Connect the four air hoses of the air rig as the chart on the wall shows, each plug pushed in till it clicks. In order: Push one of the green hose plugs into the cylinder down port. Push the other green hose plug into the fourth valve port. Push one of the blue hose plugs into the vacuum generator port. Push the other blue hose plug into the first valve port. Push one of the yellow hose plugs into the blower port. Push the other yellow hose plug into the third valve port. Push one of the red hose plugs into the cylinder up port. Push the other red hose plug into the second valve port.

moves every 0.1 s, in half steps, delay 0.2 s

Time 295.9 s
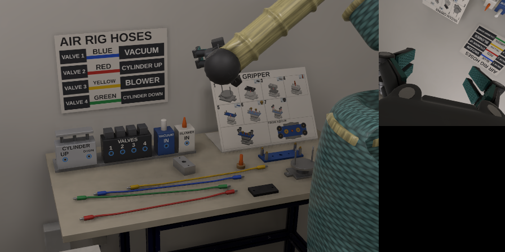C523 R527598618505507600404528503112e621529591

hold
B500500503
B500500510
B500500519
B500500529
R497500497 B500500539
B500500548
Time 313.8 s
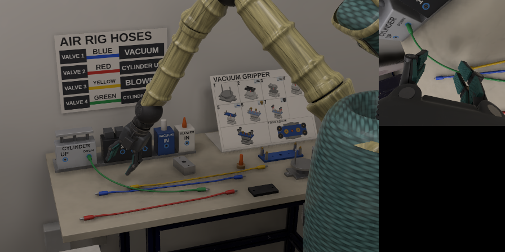C523 R455702648455587522574550454071e537549614

R633520475465568499500
R633518478465566494500
R632516477465564488500
R625514478466560482500
R592510483472546477500
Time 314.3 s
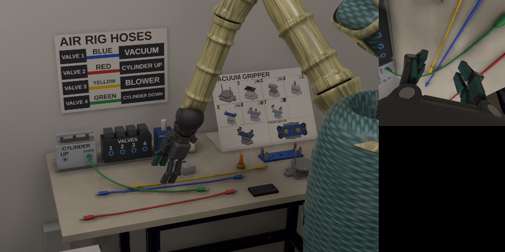C523 R491707642468593519529529409071e554542623

R556506485479530476500e413496347
R539504484482524476500e415512365
R535504491483522475500e419524382
R524502497482518473500e419538390
R511500498486512478500
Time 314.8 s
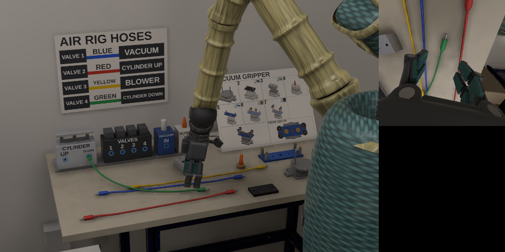C523 R509709637490599506500506400071e538541594

hold
hold
hold
hold
hold
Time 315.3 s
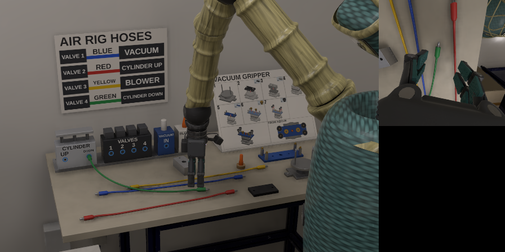C523 R511709637500600500495500400071e530545584

hold
hold
hold
hold
R501504507500492500460
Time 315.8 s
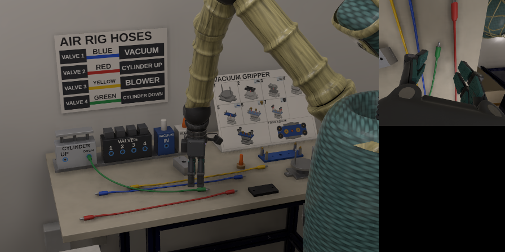C523 R510709637500600500495500400071e530545583

R500510516500484500500
R500516518500484500500
R499520514500488500500
R500526506
R500532500500498500500
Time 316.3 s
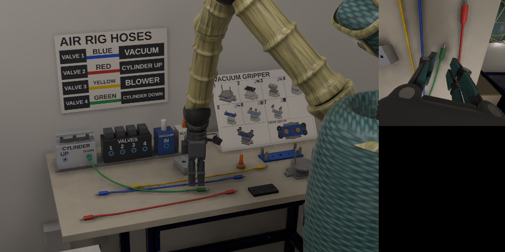C523 R510712641500600500506500400031e530547590

R500530500
R500524500
R500514500
R501508499
R501506499
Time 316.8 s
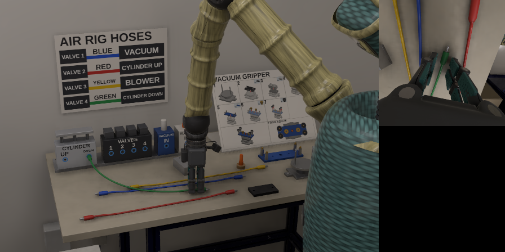C523 R510719641500600500507500400031e528551596

R501506499500500500470
R500506500
R499508499
hold
hold
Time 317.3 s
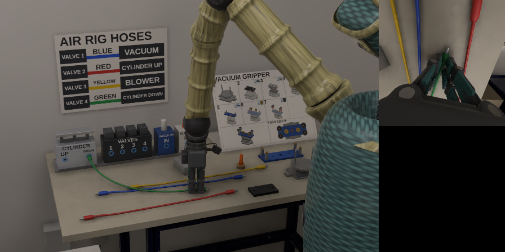C523 R510720641500600500507500400012e527552597

hold
R497484503500492500500
R494464508500482500500
R489448521500468500500
R484444530500454500500
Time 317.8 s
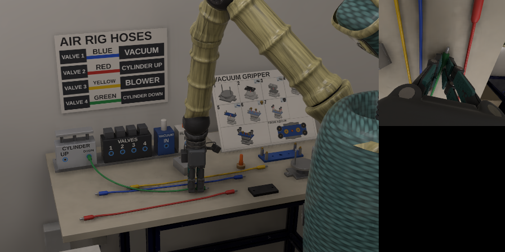C523 R509717642500600500513500401012e528550595

R479448537500446500500
R476456540500444500500
R475462541500444500500
R473466542500444500500
R467472548500444500500
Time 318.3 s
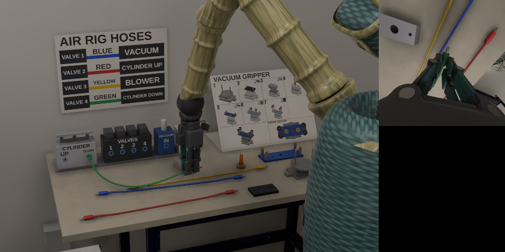C523 R504704651500600500557500418012e536544598

R461480553500444500500
R452494561500442500500
R442508570501444501500
R434520570501444501500
R430526562500444500500
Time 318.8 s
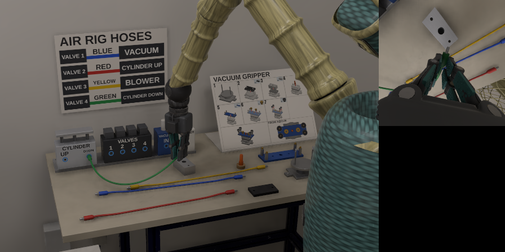C523 R492701667501600500591499459012e538547611

R433522548501444501500
R440516538500444503500
R447514528500446503500
R453516523500448503500
R462518515501460501500
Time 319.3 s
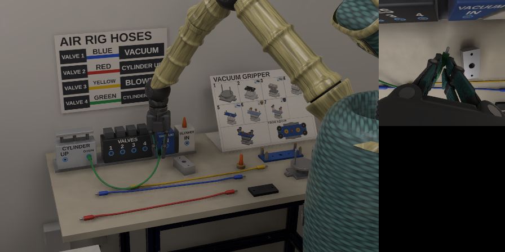C523 R476706680501600500600499510012e535559627

R474516510501474501500
R487508503501486501500
hold
hold
hold
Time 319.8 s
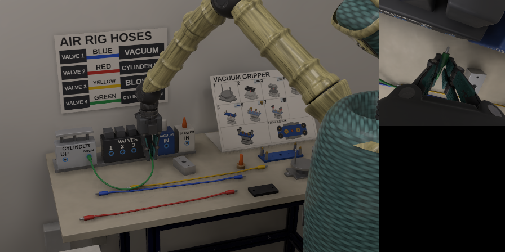C523 R469710682500600500595500532012e534563632

hold
R495498507
R491496514
R489496518499500499500
R489498518
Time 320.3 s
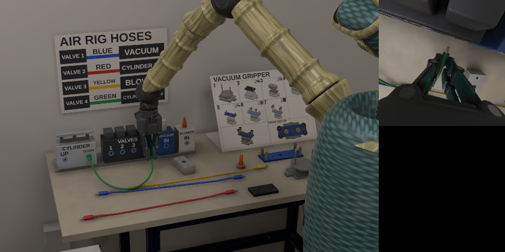C523 R469709684500600500595500532012e534564633

R490498519
R493498517
R497500511e505506514
Re505500509
hold
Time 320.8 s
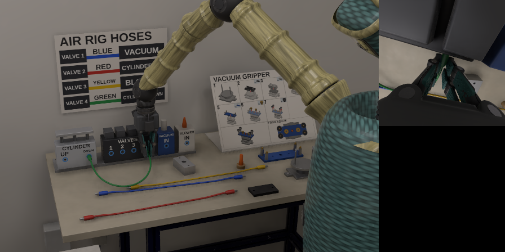C523 R466709688501600499595499532012e534567636

hold
R497498508
R496498514501500501500
R493498517
R495498518
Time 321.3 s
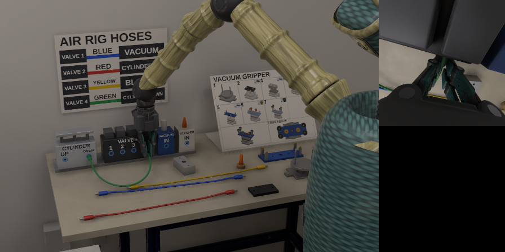C523 R466709689501600499595500532012e534567637

R495500518
hold
hold
R498500504501500501518
R499500501
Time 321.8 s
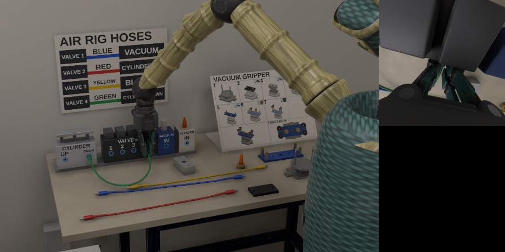C523 R466709690501600499595500532012e534568638

R499500499
R500498494
R500494494
R502492496503502500500
R506482492504504504500
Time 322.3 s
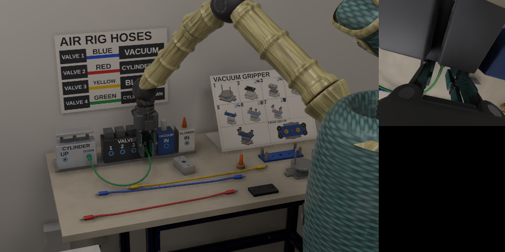C523 R466709690500600499595500532030e534568638

R511468482506508510500
R528464465513520521500
R543468449518532529512
R560478438519540537500
R575488436516548539500
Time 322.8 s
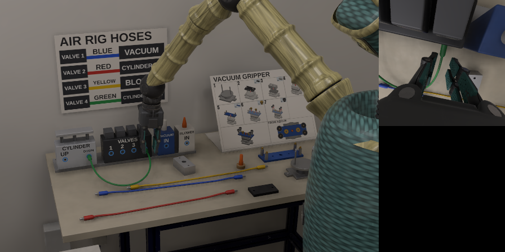C523 R470703685489599507597509521030e538559632

R591498440508556539500
R604504448499562535500
R617508460490566528500
R625512469482568519500
R629514476475568511500
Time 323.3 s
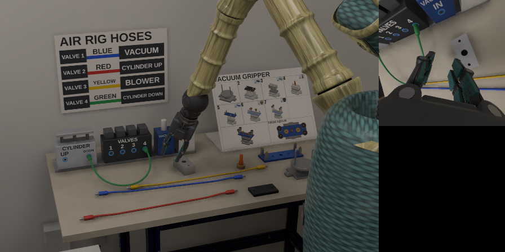C523 R493702670466590528588541475042e553542623

R631516482471568504500
R627518483468566497500
R620520482465562488500
R600516480463554479500
R575512482463544474500
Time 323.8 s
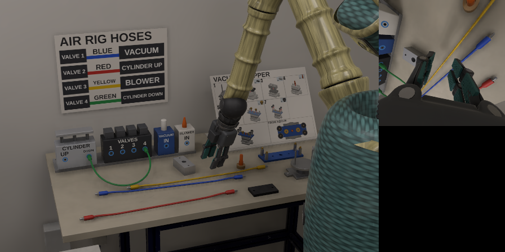C523 R531706664480595522547529416042e572537630

R545506487467532475500e391518426
R519504494476520479500e408524445
R507502499487510488500e441520467
R501500501
hold
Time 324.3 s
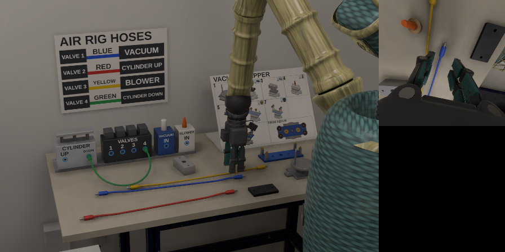C523 R543709661500600500524501403042e552539616

hold
hold
hold
hold
R500512503499500499488
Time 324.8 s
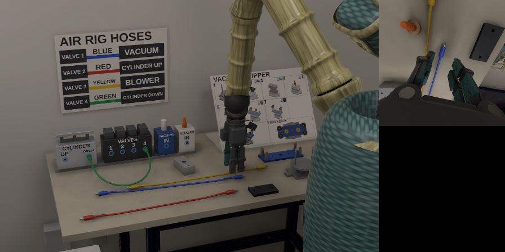C523 R543708661500600500524500403042e551540616

R498526504
R498538504
R498540504
R501532501
R500522500
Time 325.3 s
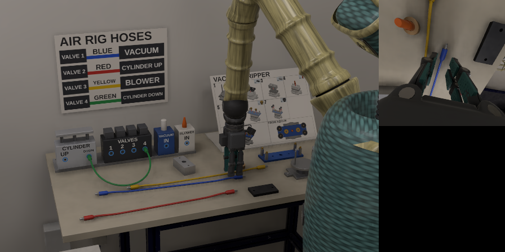C523 R543716662501600499524499403030e549545622

R500514500
R500510500501500501470
R500510500
R501508499
hold
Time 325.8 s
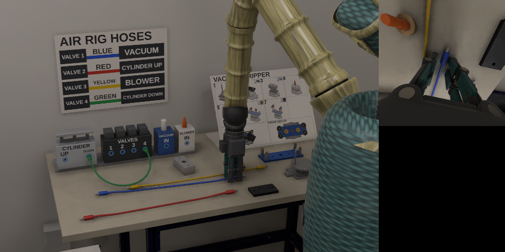C523 R543720662500600500524500403019e549547627

hold
hold
R496480498500496503500
R486454499503488503500
R469436501508472506500
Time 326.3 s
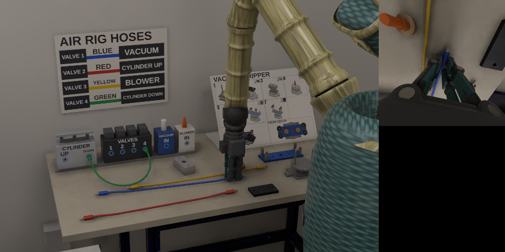C523 R542719662500600500526500403012e550546627

R452436503514456509500
R436444509518448511500
R425454518518444511500
R415462528518444508500
R407468537518444505500
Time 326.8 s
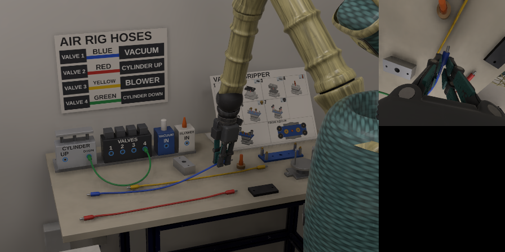C523 R531705664491599510556513418012e556537618

R401478545513442499500
R403488551507440493500
R412502551501442486500
R424512546494444481500
R435520544491446481500e467554556
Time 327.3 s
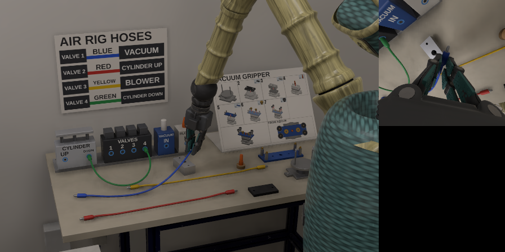C523 R503699676487598512592516465012e551541618

R445526546490446482500e478556568
R459530542491444487500e486554569
R470532532492444491500e495548563
R485526519496452496500
R495518510500466500500
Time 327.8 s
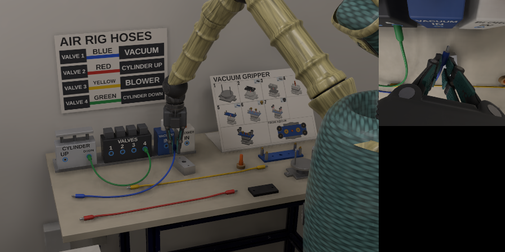C523 R490706687500600500599500516012e545555634

R500508503501482501500
R500502497
hold
hold
hold
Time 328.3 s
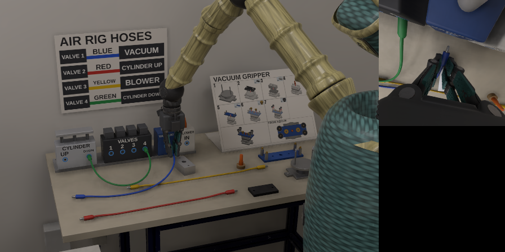C523 R489709689500600500595500532012e545558638

R495498507
R489498512
R488500516
R489500518
R492498518
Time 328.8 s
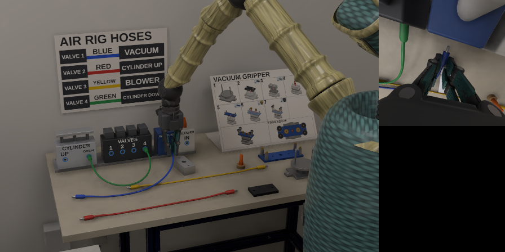C523 R487709691500600500595500532012e545559639

R495498515
R495500510
R497500505
hold
hold
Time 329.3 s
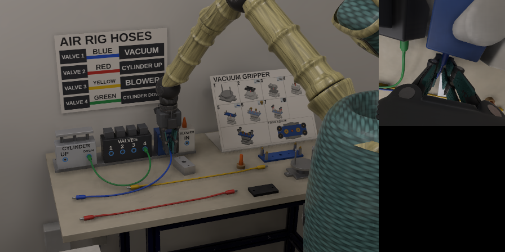C523 R486709694501600500595500531012e544561641

R497500508
R494500514
R493500517
R493500519
hold
hold
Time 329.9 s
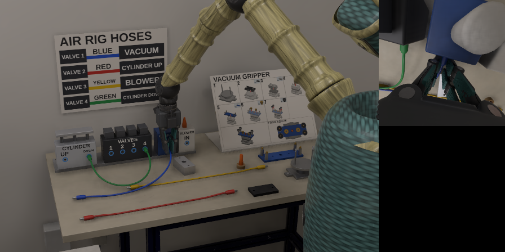C523 R486709695501600499595499531012e544562642

hold
R497500505501500501517
R499500501
R500500500
R502498496
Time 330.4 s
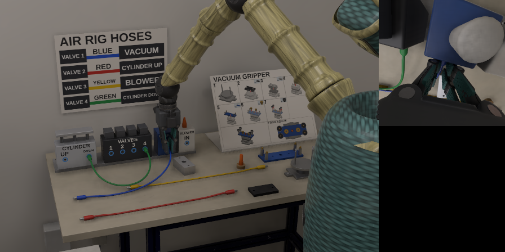C523 R485709697500600499595500531019e544562642

R500494494
R500492494501500501500
R499480490504500504500
R496464480509496510500
R486458451517490522500
